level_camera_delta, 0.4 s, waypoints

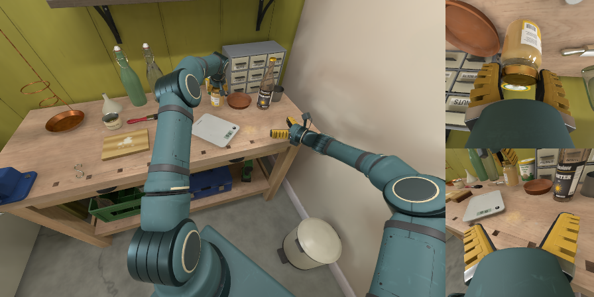R 253 525 578, -67 17 72, 73 0 68, 87. L -28 482 822, -5 86 50, -100 0 -10, 56. Camera 616, 0 76 65, 100 0 0

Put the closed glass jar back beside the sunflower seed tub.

R500500500500500500501 L480532519501497500490
